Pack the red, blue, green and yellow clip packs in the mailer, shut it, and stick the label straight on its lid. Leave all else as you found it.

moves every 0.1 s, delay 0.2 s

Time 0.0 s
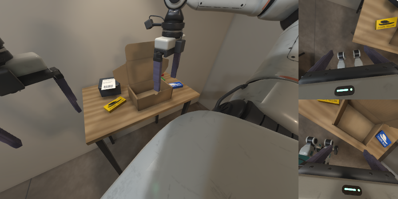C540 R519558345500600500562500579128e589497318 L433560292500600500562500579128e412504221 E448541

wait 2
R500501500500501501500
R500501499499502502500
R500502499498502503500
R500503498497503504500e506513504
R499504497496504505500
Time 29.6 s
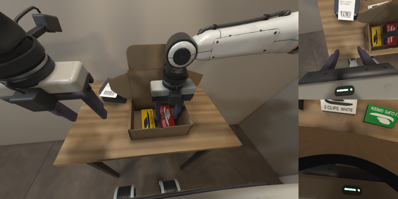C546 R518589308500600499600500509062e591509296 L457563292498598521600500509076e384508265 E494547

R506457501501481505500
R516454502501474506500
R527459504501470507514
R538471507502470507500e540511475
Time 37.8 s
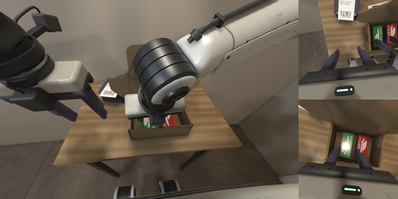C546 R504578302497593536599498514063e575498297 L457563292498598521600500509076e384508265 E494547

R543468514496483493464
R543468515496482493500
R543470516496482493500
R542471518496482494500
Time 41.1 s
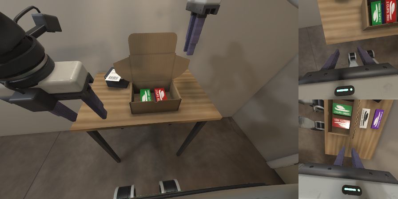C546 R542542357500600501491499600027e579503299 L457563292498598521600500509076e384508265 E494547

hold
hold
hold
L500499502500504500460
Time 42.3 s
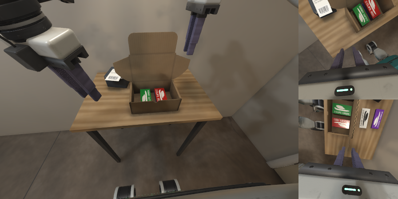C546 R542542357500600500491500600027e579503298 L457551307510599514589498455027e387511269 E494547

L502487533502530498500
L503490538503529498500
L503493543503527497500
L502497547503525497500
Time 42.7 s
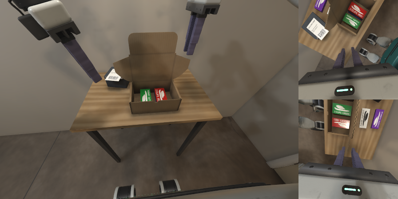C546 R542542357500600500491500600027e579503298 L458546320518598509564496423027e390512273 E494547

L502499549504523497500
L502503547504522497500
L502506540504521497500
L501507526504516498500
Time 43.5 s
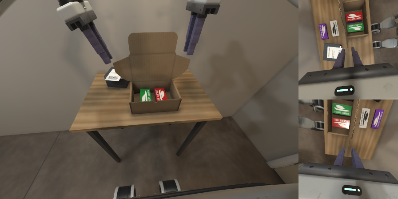C546 R542542357500600500491500600027e579503298 L460547350529596502509500400027e410516288 E494547

L500500500
R500501500 L500501500e498497498
R500506500 L502506500
R501513500 L504512501
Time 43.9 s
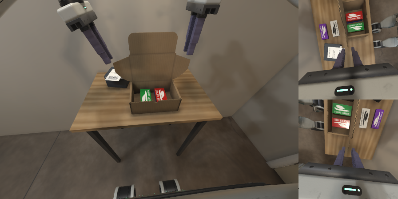C546 R542542357500600500491500600027e579503298 L460548350529596503509500400027e410515287 E494547

R501522500 L507522501
R500528500 L509527501
R500525500 L507523501
R500516500500500500474 L504516501500500499474
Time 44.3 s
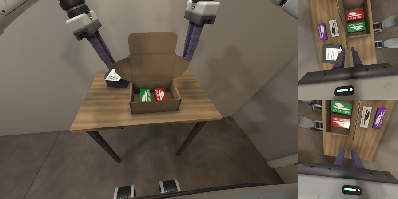C546 R542551357500600500492500600027e584508299 L463556350529596503509500400027e409520288 E494547

R500508500 L502508500
L501502500500500500500
R500500500
hold
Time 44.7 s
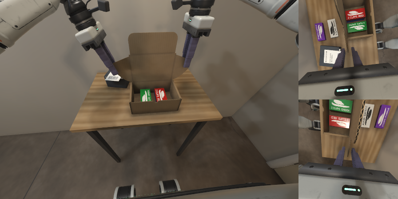C546 R542556357500600500492500600012e585510299 L464561350529596503509500400010e408522288 E494547

hold
L500500499500499500500
R500500498500504500500 L500500497500496500500
R500500495500509500500 L501500495500491500500
R500499492500517500500e506496496 L503500491500483500500
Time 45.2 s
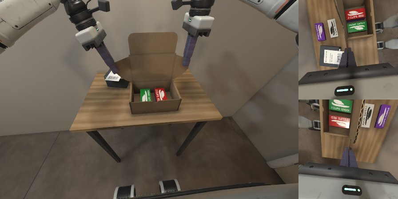C546 R542556357500600500492500600002e585510299 L464561350529596503510500401002e407522288 E494547

R499499489500524500500e507495495 L504500487500477500500e483497490
R497499488500527500500e506496496 L506500485500474500500e485495490
R496500488499528500500e505497497 L507500485499472500500e489494492
R495500488499529500500e503497498 L509500486499471500500
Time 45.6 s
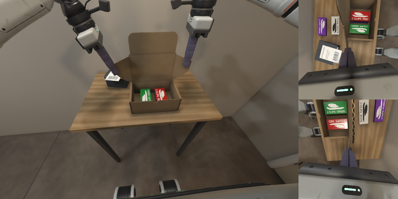C546 R542555353500600501521499598002e589508297 L465560345527595512538501407002e400522283 E494547

R493500488499529500500e502497498 L511500488499472500500
R492499489499529500500e500496498 L512500489499472500500
R491499490499528500500e499495498 L514500490499472500500
R490500492500528500500 L514500491500472500500
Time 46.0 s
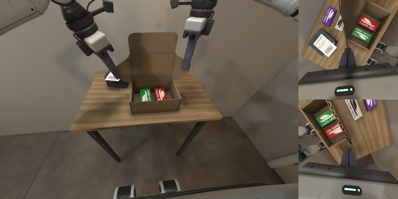C546 R540556349500600500556500583002e591508296 L469561340521595521570500428002e398519282 E494547

R489500493500528500500 L515500493500472500500
R489499494500528500500 L515500495499472500500
R489500495500527500500 L515500497499474500500
R490500496500523500500 L513500498500477500500
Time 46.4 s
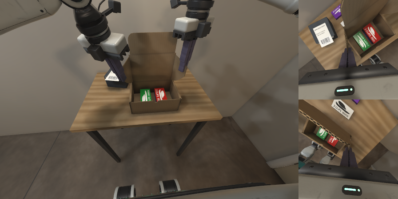C546 R536556345500600500586500551002e590506296 L475561336510595528594500465002e403515284 E494547

R492500497501519500500e497494498 L511500498500480500500
R493501497502516501500e500493497 L510501499502484500500
R494502497505514501500 L508503498505487500500
R497504494509509501500 L505506496509492501500
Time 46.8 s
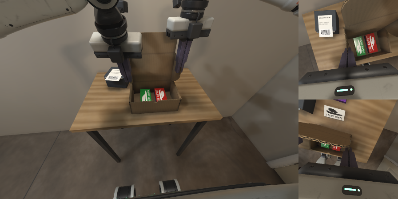C546 R531556343500600500598500518002e588504296 L481561335500595530600500500002e412511287 E494547

R500506492513504501500 L503508494513497501500e496495496
R501508491515501501500 L501510494515499501500
R501509491515500501500 L500510494515500502500
R501510492515500501500 L500511495514500502500
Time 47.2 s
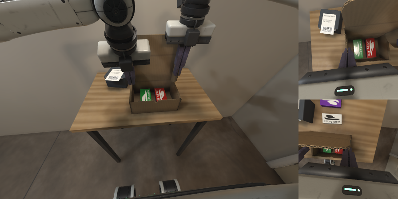C546 R530558340499598517600501503002e596503291 L483564333495589545599499514002e413509286 E494547

R501510492514500501500 L501511495514500501500
R500509493512500501500 L501509496512500501500
R500507495509500501512 L501507497509500501500
L501504498
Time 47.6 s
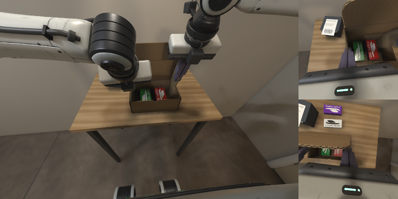C546 R530562336497592540600502504002e604504286 L483568331493576565599498513002e413509287 E494547

R500501499
hold
L500500500500500500500
hold
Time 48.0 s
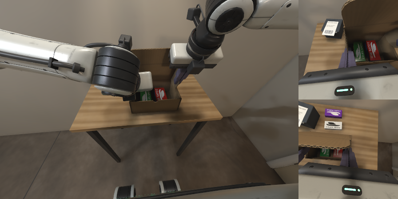C546 R530563335496589545600502504002e605504286 L483569330493572569599498513002e414510287 E494547

hold
hold
hold
hold
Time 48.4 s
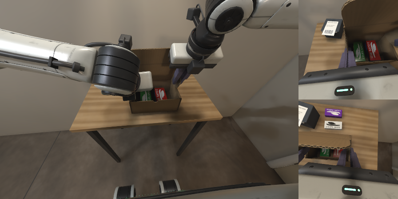C546 R530563335496589545600502504014e605504286 L483569330493572569599498513002e414510287 E494547

hold
hold
L500501501
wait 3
R500494497 L499500500
R501487493500499500531e502492494
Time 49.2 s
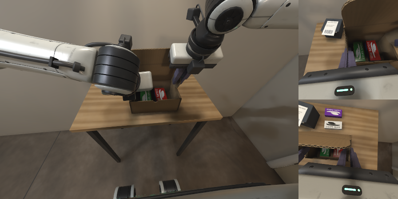C546 R530563335496589545600502504014e605504286 L483570331493572569599498513002e414510287 E494547

R501475487500497499500
R501464482499493496500
R500455481497484492500
R498451483496475488500
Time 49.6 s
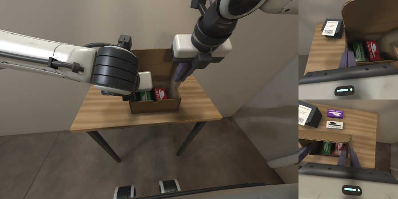C546 R530553330496589544600500509020e606500282 L483570331492572569599498513002e414510287 E494547

R493450492496472487500e483480498
R489453502495472487500e475480503
R487463510495471488500e471486508
R486474516496470488500e471492511
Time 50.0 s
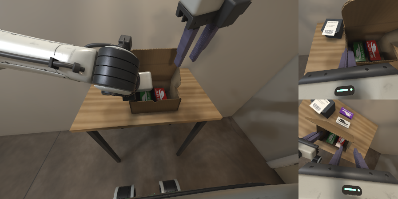C546 R528534326496592538589486543045e602494281 L483570331492572569599498513002e414510287 E494547

R486483519496470489500e470495513
R485489520496470490500
R485495521496470491500
R484501523496470491500e469497508
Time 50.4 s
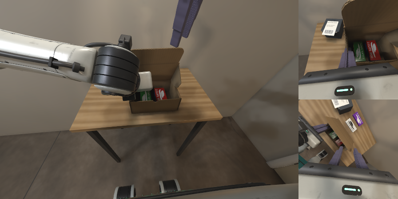C546 R521522334497596528552478582045e586489287 L483570330492572569599498513002e414510287 E494547

R482510525496472492500e469499508
R481517523497474494500e472507512
R487521514497477495500
R494519502498481496500
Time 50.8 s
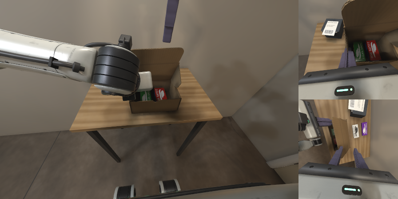C546 R514526344498598520510481598045e572490292 L483570331492572569599498513002e414510287 E494547

R499515489501489498500
R501513481504496500500
R502514479507500501500
R502517482508501501500
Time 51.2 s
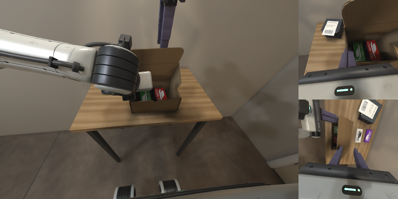C546 R512533341498598520491480598045e575493294 L483570330493572569599498513002e414510287 E494547

R501521486509500501500e522501494
R501524490509500501500
R501522495507500501500
R500518499504500500500 L500500501499499500512
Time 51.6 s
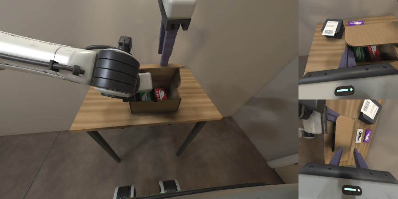C546 R513541334497594535492465593045e585494291 L483570331493571570599498513002e414510287 E494547

R500511500502500500500
hold
L500500500499500500500
hold
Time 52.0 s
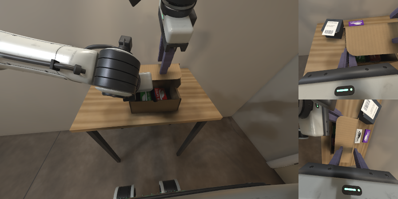C546 R513545334496592539492460591045e587495291 L483570331492572569599498514014e414510287 E494547

hold
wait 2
L501500499
hold
hold
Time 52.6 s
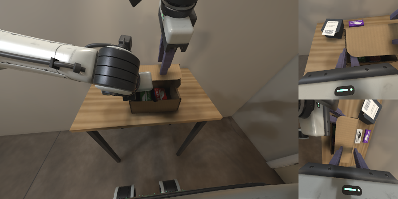C546 R513546334496592539492461592045e588496291 L483570331492572569599498514015e414510287 E494547

hold
L501500493
L502500485500501500500
L500499478498502499500e496494496
L493496476494502498540
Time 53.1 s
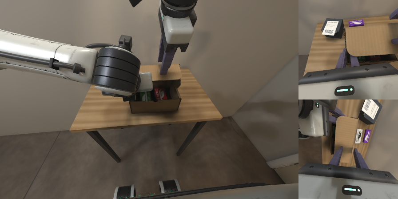C546 R513546334496592539492461592045e588496291 L483570329492572569599497514015e414510287 E494547

L479489478489503495540
R500501502 L466484483483503492540
L458480493480504491540
L458479504480504491540
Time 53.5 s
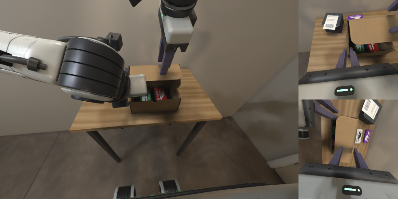C546 R513546334496592539492461592045e587496291 L477566319500580560599493510015e399509279 E494547

L466483520484504493540
L477489535488503495540
L490495548490502497540
L501500555493501498531e526500525
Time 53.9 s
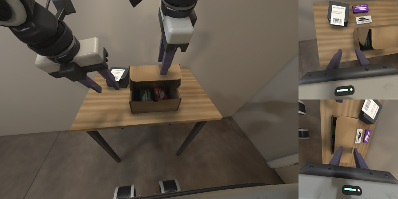C546 R513546334496592539492461592045e588496291 L461558324513592536598483507069e386515271 E494547

L514506556494501498500e536499530
L525511553495501498500e545502533
L536517545494501498500e552506532
L545520535493501497500e557508529
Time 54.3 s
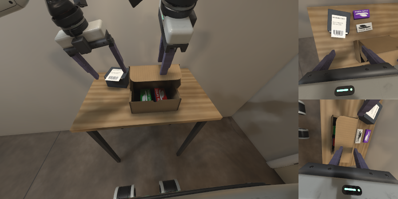C546 R513546334496592539492461592045e588496291 L463558344518595525598480507110e397516280 E494547

L552524524493502497500e559511524
L554528515493502497500e559512518
L550532508492501497500
L542534504493501497500
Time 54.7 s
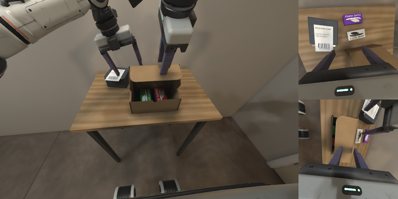C546 R513546334496592539492461592045e587496291 L484568360524596510597475507110e428521294 E494547

L529533499
L515528495
L506518492501500500500
L503509491
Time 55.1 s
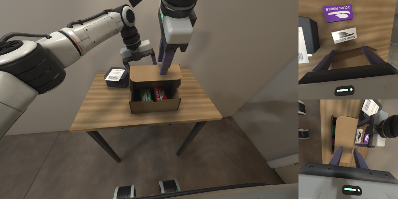C546 R512546334496592539492461592045e587496291 L499581361527596502596472508110e441527296 E494547

L501503495
L501501498
hold
hold
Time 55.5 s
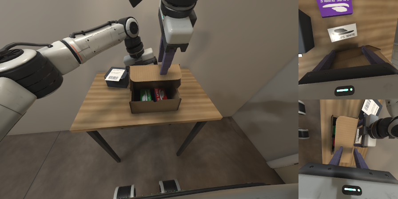C546 R513546334496592539492461592045e587496291 L501586357527596503596472507110e437530296 E494547

R500507502503501500500
R500514502505501500500
R500520500506501501500
R500523499506500501500
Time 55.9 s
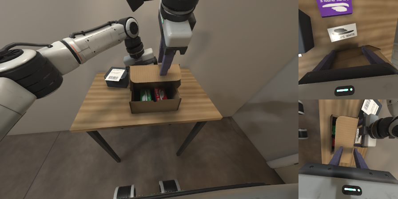C546 R513547334497591541492459591045e588496291 L501586357527596503596472507110e437530296 E494547

R500525499505500500500
R500525498504500500500e502505502
R500525498e501505502
R501523498499501500500
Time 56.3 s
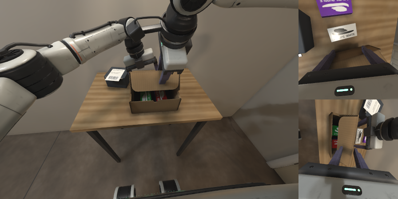C546 R513558333496587549493451587046e590499292 L501586357528596503596472507110e437530296 E494547

R501521496496501499500
R501517493495500499515
R501514491494500500500
R501513490492500500500
